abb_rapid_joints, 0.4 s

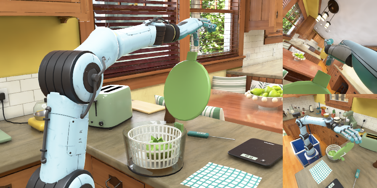R joints -21 -1 7 79 -75 26 76, 963 173 443, 78 -4 -63, 63 -7 78, 0, tips 63 104 87, 24 47 135, 5 125 149, -15 125 145, -34 123 122. Camera 3 -525 506, 66 72 -22, 73 -68 -3
MoveAbsJ [-20.8,-1.1,6.8,79.4,-75.3,26.0,75.9], vmax, fine, tool0;
g_MoveTo 0.0;
Set_thumb [62.6,104.4,86.7];
Set_index [24.1,47.3,135.3];
Set_middle [4.7,124.7,149.1];
Set_ring [-14.9,125.1,144.7];
Set_little [-33.5,122.9,122.4];

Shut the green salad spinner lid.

MoveAbsJ [-20.4,-1.1,7.5,79.2,-77.9,24.7,77.4], vmax, fine, tool0;
Set_thumb [61.7,104.6,86.8];
Set_index [24.2,47.7,136.0];
Set_little [-33.4,122.9,122.4];
